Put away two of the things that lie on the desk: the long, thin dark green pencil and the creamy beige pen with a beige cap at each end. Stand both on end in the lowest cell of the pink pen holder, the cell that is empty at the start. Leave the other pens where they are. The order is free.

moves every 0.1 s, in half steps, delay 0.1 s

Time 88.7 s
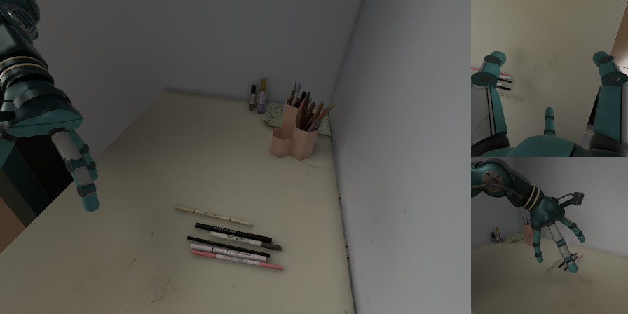C540 R434575316510590458416530545148t500416653i573542653m427542653e380528406

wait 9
R502500501
R512500516503492497500t500506500i495497500m505497500
R523500529506486492500t500512500i490494500m510494500
R534502539510482489500i490494500m510494500
R539504544511480487500t500509500i491495500m509495500
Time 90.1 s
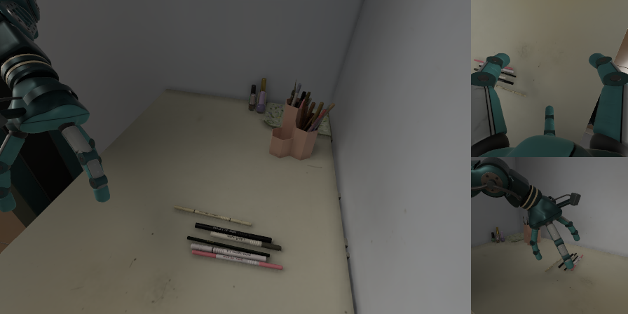C540 R439576322517591463414532539131t500426653i564537653m436537653e379527407

R543508551511478485500t500506500i491495500m509495500
R546512555510478483500t500505500i491495500m509495500
R548516554510478483500t500505500i491495500m509495500
R545518551510480483500t500507500i491495500m509495500
R540520548510484483500t500508500i490495500m509495500
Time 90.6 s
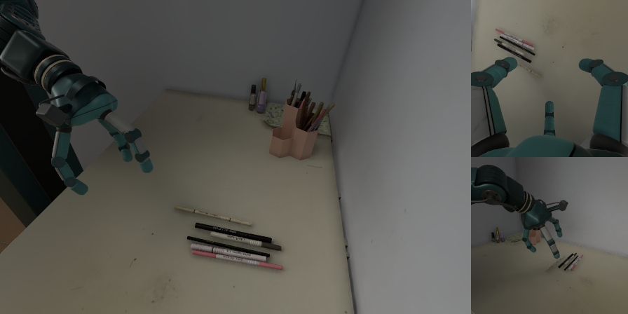C540 R451579336537590477413542525106t500435653i551530653m449530653e378527408

R534520541508488484500t500508500i490494500m510494500
R529518536507490484500t500508500i490494500m510494500
R525518529505490486500t500508500i490494496m510494496
R520516524506492490500t500508500i490494491m510494491
R517514519504496493500t500508500i490494487m510494487
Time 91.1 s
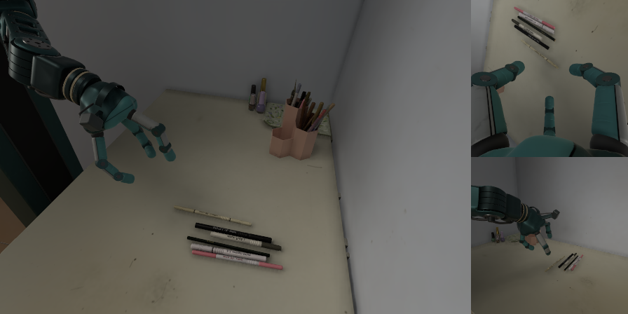C540 R459584346549586486417551520073t500448653i536521649m464521649e377527408

R511508510503498495500t500511495i490494487m510494487
R503502503t500512491i491495491m510495491
Rt500512488i491495496m509495496
Rt500512488i491495499m509495499
Rt500511492m505497500
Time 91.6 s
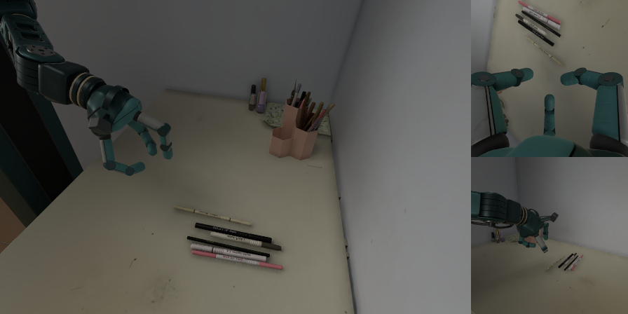C540 R461585347551585487418553520043t500464643i523513637m477513637e377527408

Rt500508496m505497500
Rt500506499i496498500m504498500
Rt500505500
Rt500505500
R500504500t500507500
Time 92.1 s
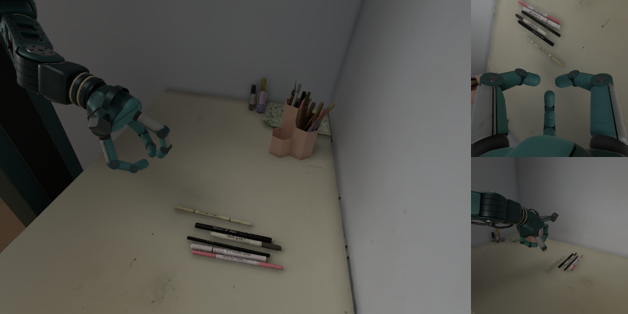C540 R461585347551585487417553520024t500476637i516509637m484509637e377527408

R500516500t500503500e500516500
R500532500t500504497i494497496m506497496e500534500
R500544500t500502500i500500499m501500500e500544500
R500554500i501500500e501544498
R502552500t500500501e503542497
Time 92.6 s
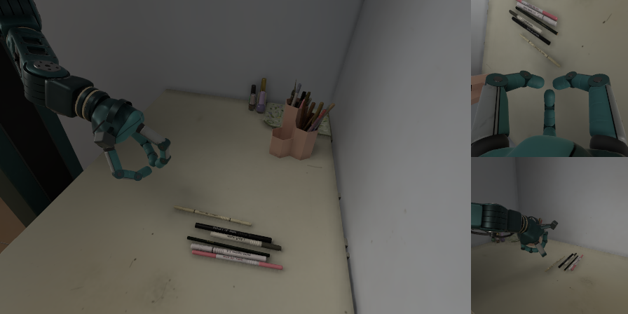C540 R461594347551585487417553520017t500482636i514508635m486508636e377535407

R500542500m498501501e502540500
R500538500e500540500
R500538500e500540500
R500538500e500540500
R500532498e499540502
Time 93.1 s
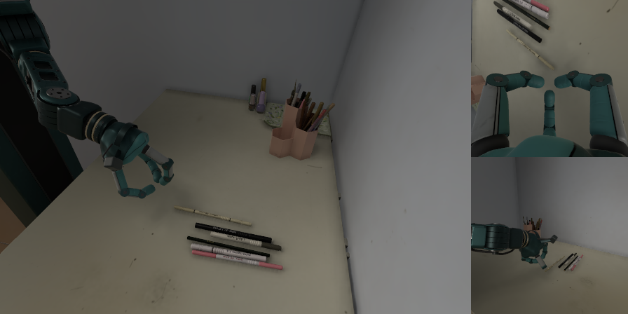C540 R461605347551585487417553520020t500482636i516509636m484509637e377546407

R500522500e499534502
hold
R500500500
hold
hold
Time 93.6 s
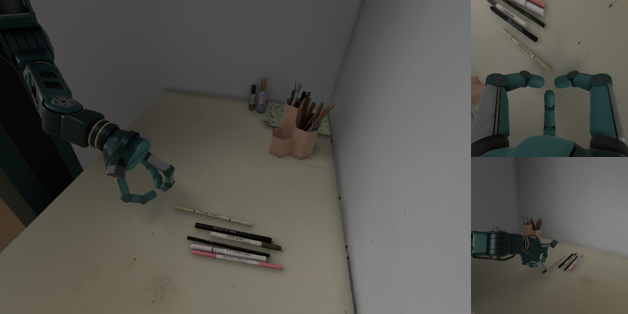C540 R461608347551585487417553520020t500482636i516509636m484509637e377551408

hold
R508516500501500504500
R514530499502500510500
R522540497503500512500
R528542496503500512500
R529534493502502510500
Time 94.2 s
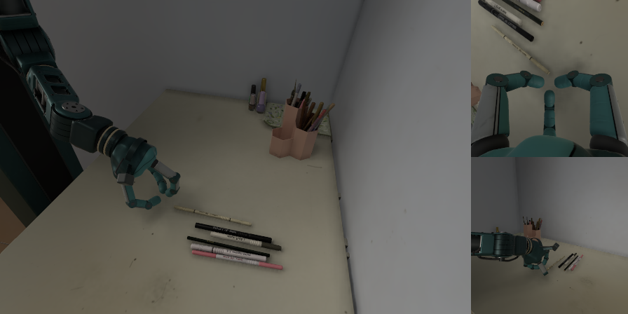C540 R463614347547588489415548521020t500482636i516509636m484509637e380551404

R527524494502502508500
R521516495501500506500
R516508496
R512504497
R510504500
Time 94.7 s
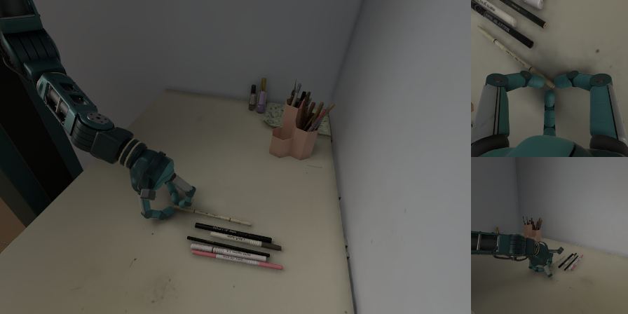C540 R470620345541591490412542522020t500482636i516509636m485509636e386551397

R512504499
R512504497500500502500
R512504497i501500501
R510504498
R506504499i501501502
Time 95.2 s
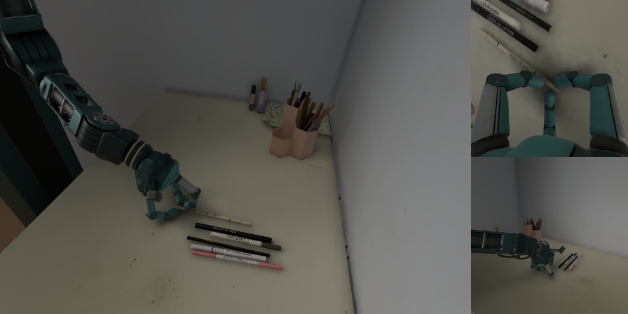C540 R472620344540591490412541522019t500482636i515509635m485509636e388551395

hold
Rm498501502
R502504501
Rt500503500i499499502m501500502
Rt500505500i497498501m503498501
Rt500505500i496498501
Rt500504500i496498500m504498500
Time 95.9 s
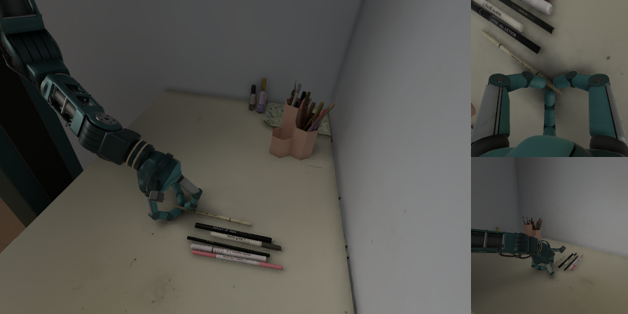C540 R473620344540591490412541522012t500486636i512507636m487507636e389551395

Rt500504500i496498500m504498500
Ri501500500m504498500
Rt500503501m501500500
Rt500503501
Rt500499500i497498498m503499498
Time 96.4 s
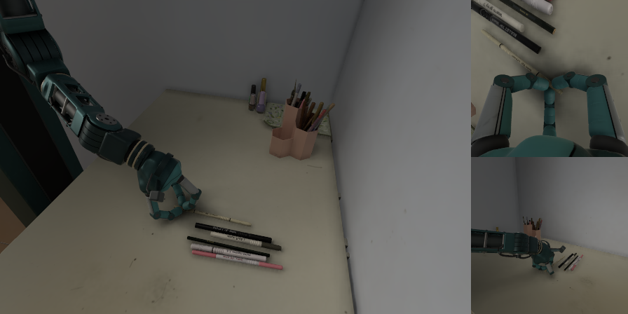C540 R473620344540591490412542522007t500490636i512507637m489506637e389551395

Rt500501499i494496497m506496496
Rt500503497i491495494m510495493
R498504500i490494494
hold
R498498500t500504498
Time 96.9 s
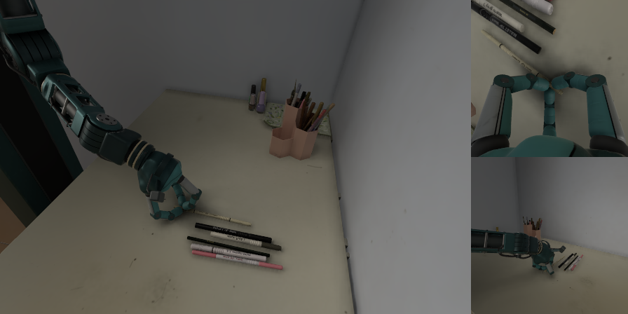C540 R473620344540591490412541522006t500490634i511506637m490506637e389551395

R498490500i491495493
R500478500500500498500t500502500i493496494m508495494
R500470500i494497495m507496495
R500464500500500498500t500501500
R500460500499500496500
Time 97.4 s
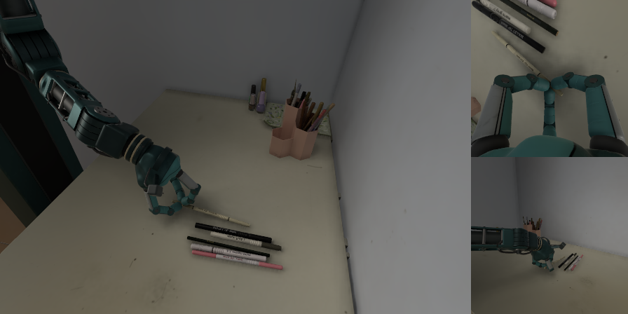C540 R473615344541591490412542522005t500491635i510506637m490506637e387551396

R500456500499500494500
R500454500498500492500
R500456500498500492500i493496494m507496494
R500464500498500492500
R500480500499500494500t500502499
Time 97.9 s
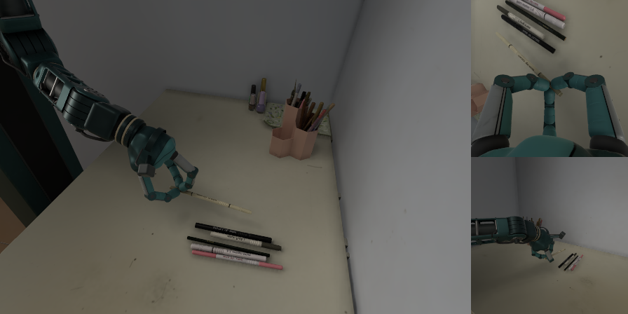C540 R473602344547588488415548521005t500491635i510506637m490506637e384551400

Rm507495494
Ri492496494
R500500500
Ri492496493m508495494
hold
Ri491495493
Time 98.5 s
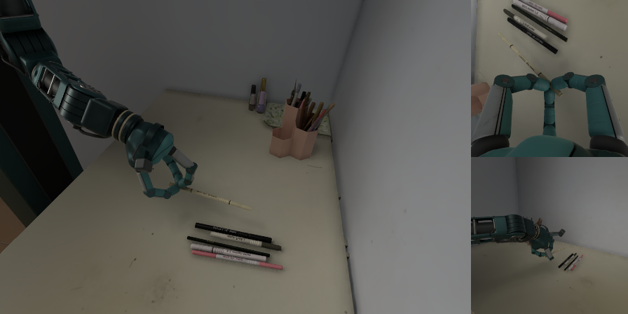C540 R473602344548587488416549521005t500491635i510506637m490506637e383551400

hold
hold
Ri491495492m508494493
Rt500503499m508494493
hold
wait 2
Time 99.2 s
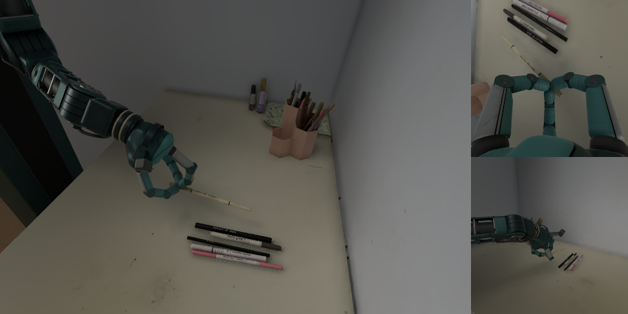C540 R473602344548587488416549521005t500491635i510506636m490506637e383551400

hold
hold
hold
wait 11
Rt500502499i490495491m508494493
hold
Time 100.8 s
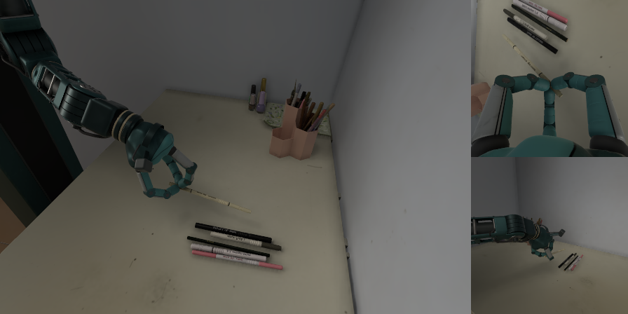C540 R473602344548587488416549521005t500491635i510506636m490506637e383551400

Ri490495491m508494493
Ri490495491m508494493
Ri490495491m508494493
Ri490495491m508494493
Ri490495491m508494493
Ri490495491m508494493
Ri490495491m508494493
Ri490495491m508494493
Ri490495491m508494493
Ri490495491m508494493
Ri490495491m508494493
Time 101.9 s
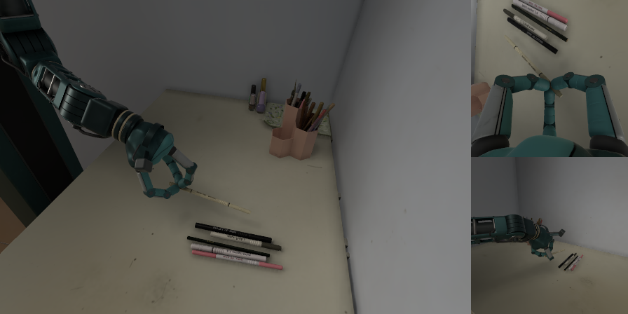C540 R473602344548587488416549521005t500491635i510506636m490506637e383551400

Ri490496491m508494493
Ri490496491m508494493
Ri490496491m508494493
Ri490495491m508494493
Ri490496492m508494494
Ri490496492m508494494
Ri490496492m508494494
Ri490496492m508494493
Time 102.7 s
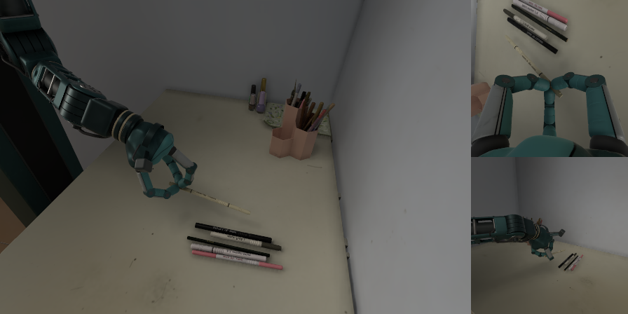C540 R473602344548587488416549521005t500491635i511506636m490506637e383551400

Ri490496492m508494493
Ri490496492m508494493
Ri490496492m508494494
Ri490496492m508494494
Ri490496492m508494494
Ri490496492m508494493
Ri490496492m508494493
Ri490496492m508494493
Ri490496492m508494494
Ri490496492m508494494
Ri490496492m508494494
Ri490496492m508494494
R502494501493494504500i490496492m508494493
R505484505481484508500i490496492m508494493
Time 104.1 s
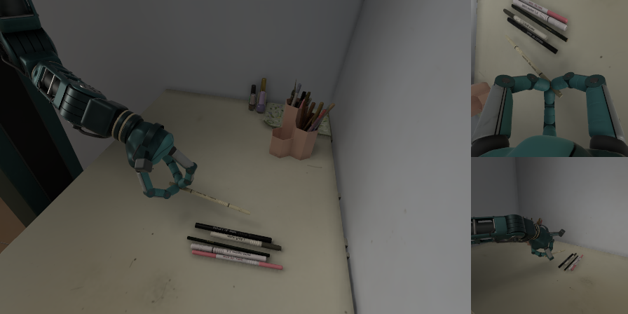C540 R473602344548587488415549520005t500491635i510506636m490506637e383551400

R509474510470472511500i490496492m508494494
R510470516460464514500i490496492m508494494
R515464521455458517500i490496492m508494494
R520460524449452518500i490496492m508494494
R523458527446448517500i490496492m508494494
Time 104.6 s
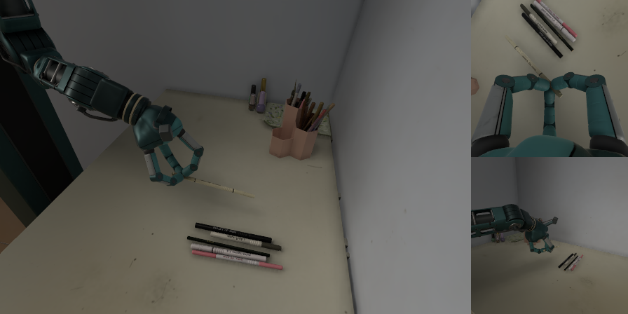C540 R476594348542586471410537478005t500491635i510506636m490506637e383551400

R526460533444448515500t500501500i490496492m508494494
R529460534444448513500i490496492m508494493
R532460538445446513500i490496492m508494493
R534462539447444512500i490496492m508494493
R534464541447444510500i490496492m508494493
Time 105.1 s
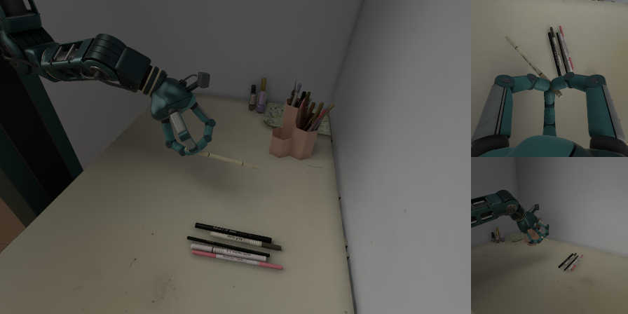C540 R484582356551572452432499427005t500491635i510506636m490506637e384551399

R536464541447444509500i490496492m508494493
R539464542448444508500i490496492m508494493
R541464544448442508500i490496492m508494493
R542468546450440508500i490496492m508494493
R544468545450440508500i490496492m508494493
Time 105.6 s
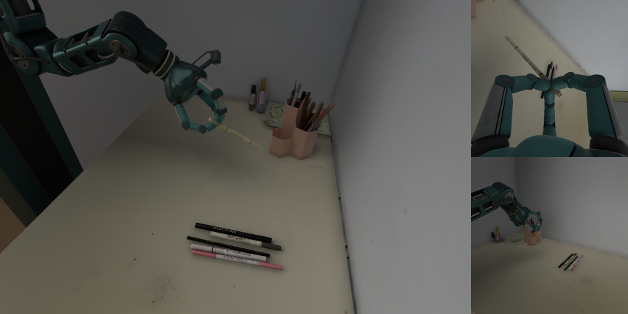C540 R495572368571552454478454414005t500491635i510506636m490506637e390551398

R544470545452440507500i490496492m508494493
R546470547455438509500i490496492m508494493
R546472547455436509500i490496492m508494493
R546474545456434506500i490496492m508494493
R547476542457434508500i490496492m508494493
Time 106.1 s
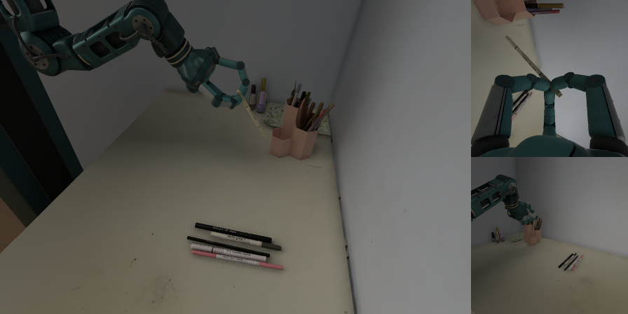C540 R507564381588543480526421444005t500491635i510506636m490506637e402549396

R547476540459434508500i490496492m508494493
R547478540461434509500i490496492m508493493
R544484537465436510500i490496492m508493493
R538486532467440510500i490496492m508493493
R531490526473448508500i490496492m508493493
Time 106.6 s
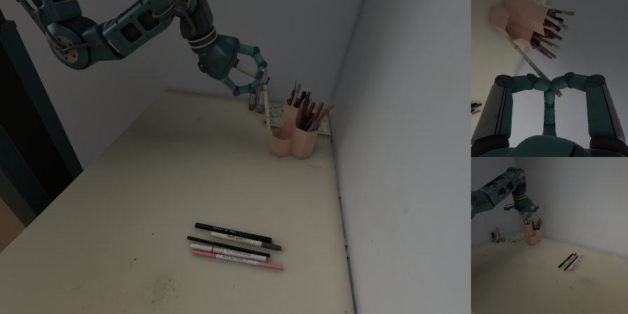C540 R519559392585550517551414499005t500491635i510506636m490506637e422541393

R525492519479458507500i490496492m508493493
R515494513487474505500i490496492m508493493
Ri490496492m508493493
R500500500500498500500i490496492m507493493
Ri490496492m507493493
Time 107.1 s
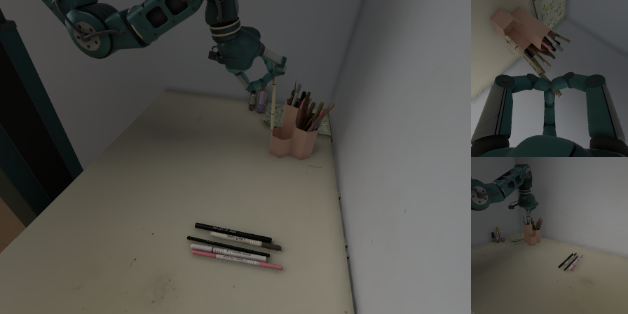C540 R524558397576557532552418523005t500491635i510506636m490506637e429537392

R500500498500500500500i490496492m507493493
R500500500t500502499i490496492m507493493
Ri490496492m507493494
Ri490497492m507493494
Ri490497492m507493494
Ri490497492m507493493
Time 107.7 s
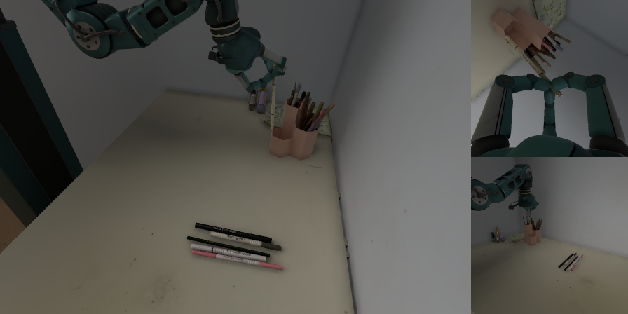C540 R524558397576557532552418523005t500491635i511506636m490506637e429537392

Ri490497492m507493493
Ri490497492m507493493
Ri490497492m507493494
Ri490497492m507493494
Ri490497492m507493494
Ri490497492m507493494
Ri490497492m507493494
Ri490497492m507493494
Ri490497492m507493494
Ri490497492m507493494
Ri490497492m507493494
Ri490497492m507493494
Ri490497492m507493494
Ri490497492m507493494
Ri490497492m507493494
Ri490497492m507493494
Ri490497492m507493494
Ri490497492m507493494
Ri490497492m507493494
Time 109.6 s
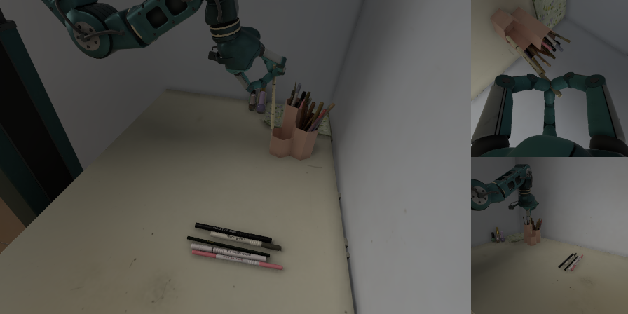C540 R524558396576557532552418523005t500491635i511506636m490506637e429537392

Ri490497492m507493494
Ri490497492m507493494
Ri490497492m507493494
Ri490497492m507493494
Ri490497492m507493494
Ri490497492m507493494
Ri490497492m507493494
Ri490497492m507493494
Ri490497492m507493494
Ri490497492m507493494
Ri490497492m507493494
R507498504i490497492m507493494
R521494511499500502500i490497492m507493494
R535494516497500507500i490497492m507493494
R542498521497500507500i490497492m507493494
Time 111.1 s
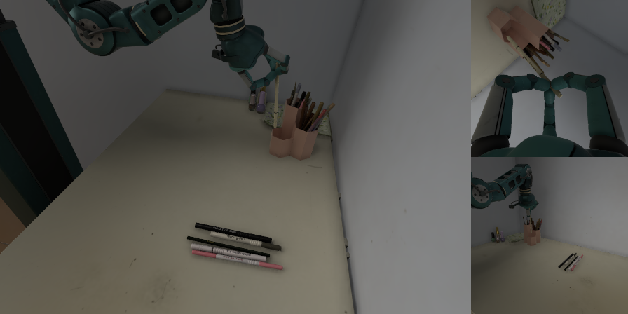C540 R528557398575559531553419524005t500491635i511506636m490506637e434534393

R542514521497500507500i490497492m507493494
R537536518496500509500i490497492m507493494
R528552514495500512500i490497492m507493494
R523558511495500512500i490497492m507493494
R521556509495500512500i490497492m507493494
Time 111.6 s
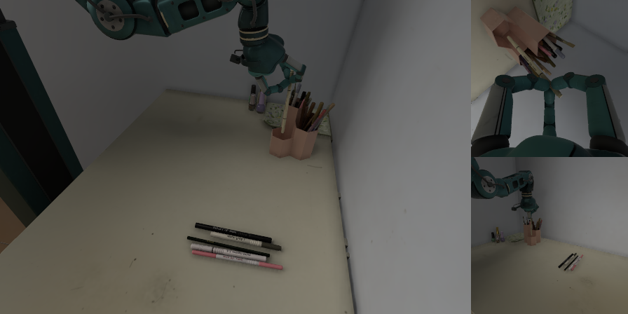C540 R537567403569566529560425527005t500491635i511506636m490506637e443527396

R518550508496500509500i490497492m507493494
R516544507496500509500i490497492m507493494
R514536505496500509500i490497492m507493494
R512528505496500507500i490497492m507493494
R507522504497502505500i490497492m507493494
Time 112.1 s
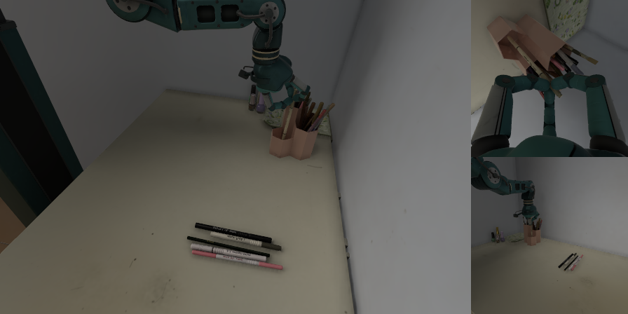C540 R541579405563573527566431530005t500491635i511506636m490506637e450518397

R505514503499502504500i490497492m507493494
R502506501499500502500i490497492m507493494
Ri490497493m507493494
Ri490497492m507493494
Ri490497493m507493494
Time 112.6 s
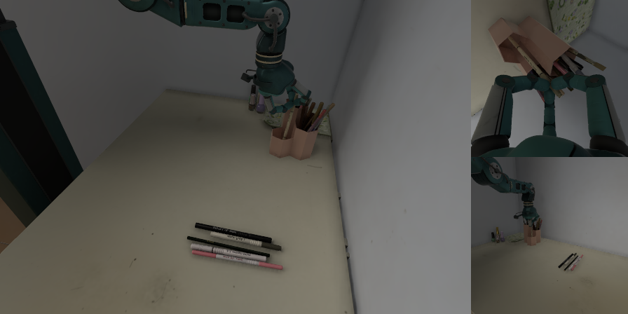C540 R542581405562574526567433530005t500491635i511506636m490506637e453516398

Rt500501500i495499497m503497498
Rt500499500i500500501m501500500
Ri501501500m499501500
Rt500498500i502501500m498501500
Rt500497500i502501499m498501499
Rt500496500i503502500m497502500
Rt500494501i504502500m495503500
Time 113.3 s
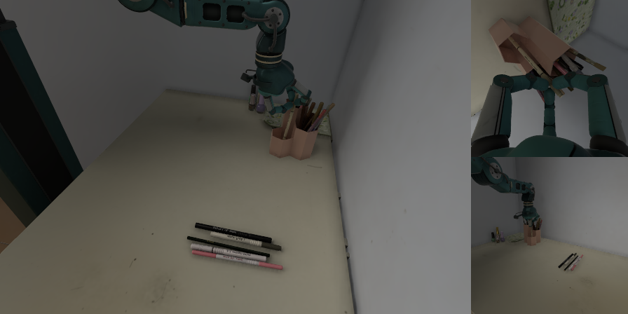C540 R542581405562574526568433530011t500488635i513508636m488507636e452516398

Rt500494501i503501500m496502500
hold
hold
hold
R495500497
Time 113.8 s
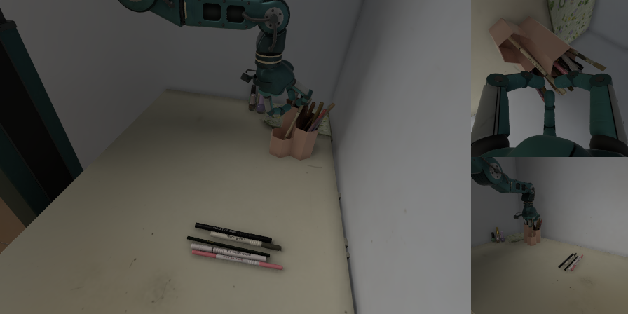C540 R542581405562574526567433530019t500482636i516509636m484509636e452516398

R474498484502502500500
R449498469504508499500
R430502455514526497500
R421504445523546493500
R415510436528562489500
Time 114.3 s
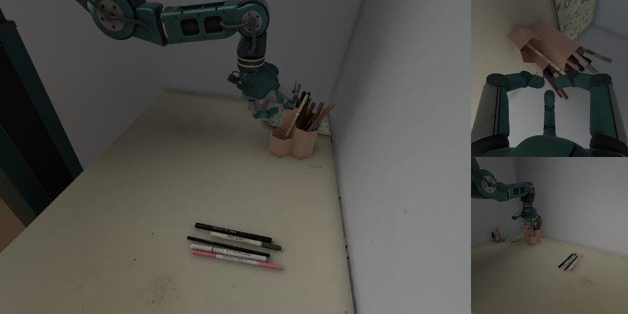C540 R528581396568570520570429511019t500482636i516509636m484509636e436533394

R416514431532570488500
R417516429535572490500
R423518426535570492500
R427520425537570491500
R429522426537570493500
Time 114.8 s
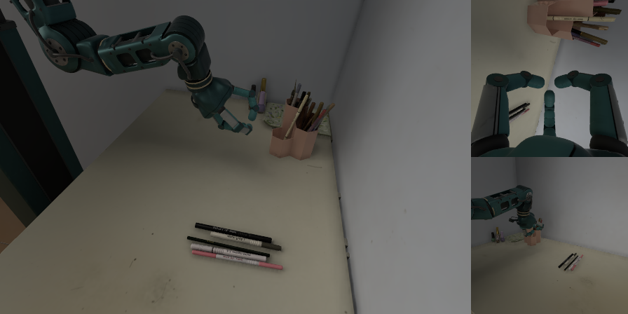C540 R507585376578562492549430448019t500482636i516509636m484509636e408547392

R432522428537570493500
R436522429539568493500
R440524430542568494500
R445524431542568494500
R449524434542566494500
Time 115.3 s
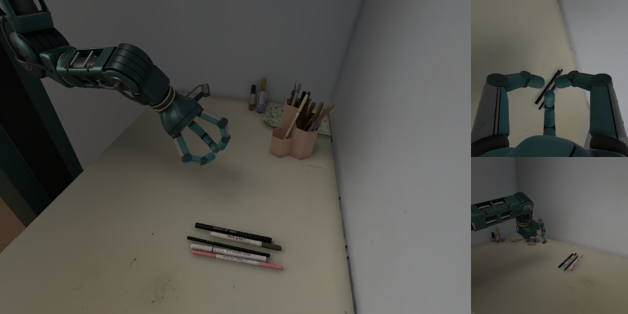C540 R489591356568565468498458409019t500482636i516509636m484509636e394550393

R452526435544564494500
R455526439544564494500
R460526442546564493500
R465526447547562491500
R470526450549562489500
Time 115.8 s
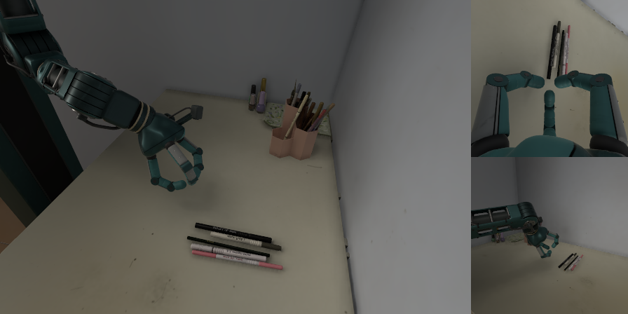C540 R477598340552577463443499418019t500482636i516509636m484509636e390550393

R472526453549560489500
R478526458551558488500
R483526463552558486500
R486526468552556484500
R492526475549554482500
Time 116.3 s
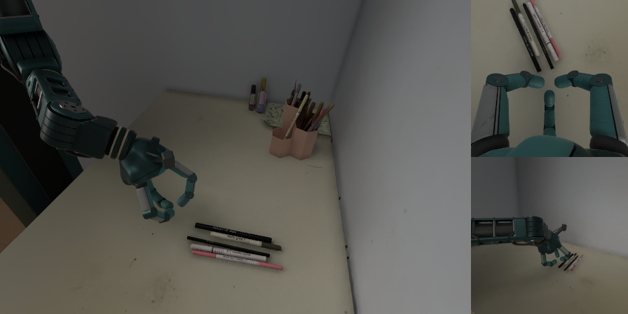C540 R471606329545586477413537469019t500482636i516509636m484509636e391550389

R497524480547552481500
R499522488543544482500
R502518491535536483500
R503510497518522490500
R502502500505508497500
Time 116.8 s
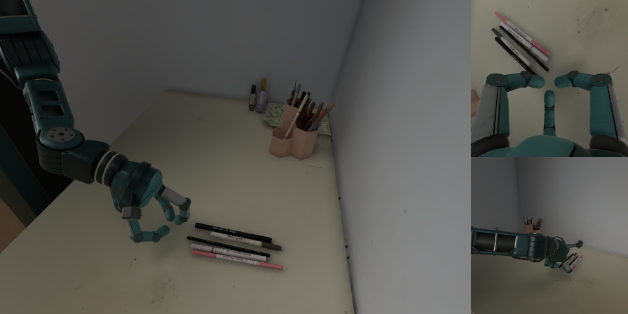C540 R472611326552585489417553517019t500482636i516509636m484509636e392550387

hold
hold
R506514501501500506500
R512526499502500510500
R522532497501502514500
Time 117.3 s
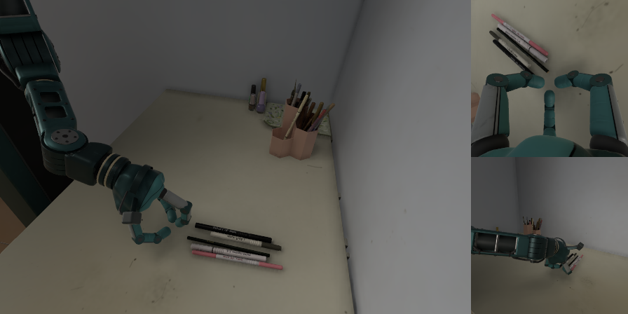C540 R472612327550586490416551518019t500482636i516509636m484509636e392549387

R526534496501502514500
R526526496502500510500
R524518496502500508500
R519510495
R516506496
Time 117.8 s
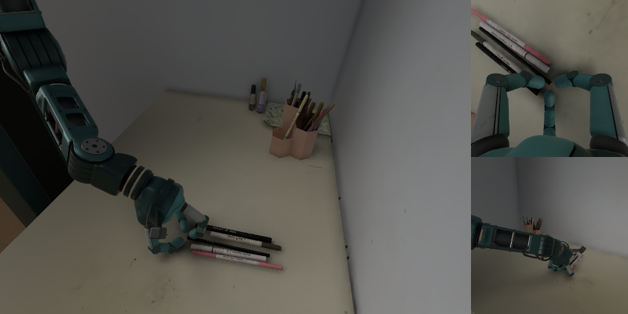C540 R479620325541591491411542519019t500482636i516509636m484509636e401547379

R512502497
R510502500i500500501
R510502498
R510502498
R510504498m499500501
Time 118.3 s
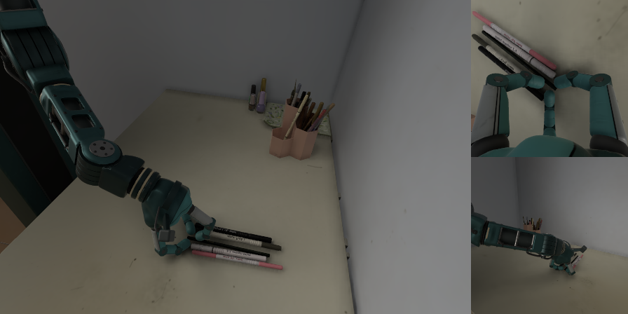C540 R482620325541591491411542519019t500482636i515509636m485509636e403545377

R510504500i501501501
R506502501500500502500
Rm499501502
Ri502501502
hold
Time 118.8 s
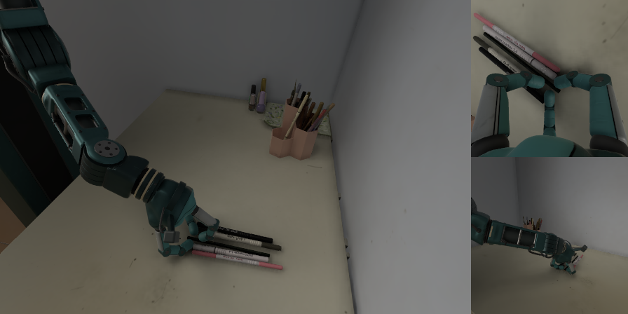C540 R483620324540591491411541519019t500482636i515509636m485509636e404545377

hold
Rt500503500i499499501m501499501
R500504500t500505500i496498500m504498500
hold
Rt500504500i496498500m504498500
Rt500504500i496498500m504498500
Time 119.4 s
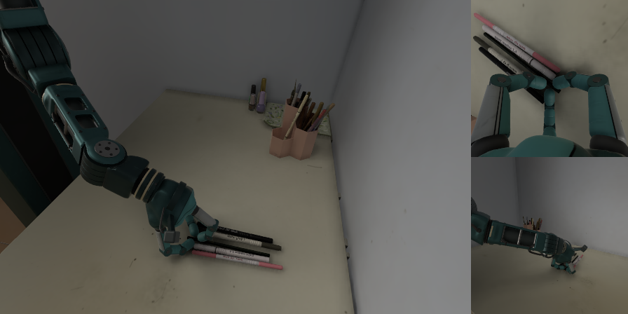C540 R483620324540591491411541519011t500486636i512507636m488507636e405545376

Rt500504500i496498500m504498500
Rt500504500i500500501m500500501
Rt500504501
Rt500504500i500500499m500500499
Rt500504500
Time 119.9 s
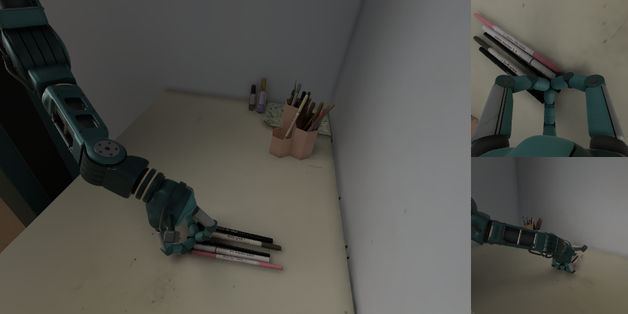C540 R483620324540591491411541519005t500492636i511506637m489506637e405545376

Rt500501499i496498497m504498497
Rt500502498i493496495m507496495
Rt500503497i490494493m510494493
R498496500
R498488500
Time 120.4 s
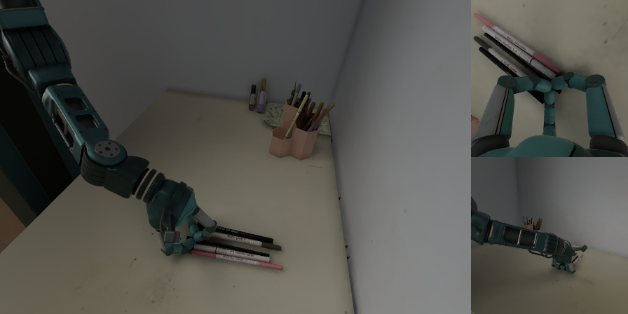C540 R483620324540591491411541519002t500495634i510506637m490506637e404545377

R500480500500500498500
R500472500499500496500
R500466500499500494500
R498462500498500492500
R500462500498500490500
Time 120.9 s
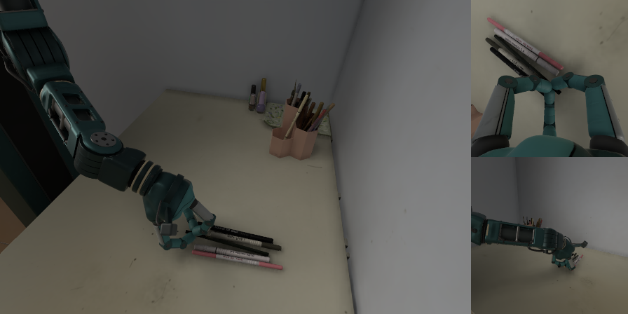C540 R483613324543590490412544519002t500495634i510506637m490506637e401547380

R500468500498500490500
R500480500
hold
hold
hold
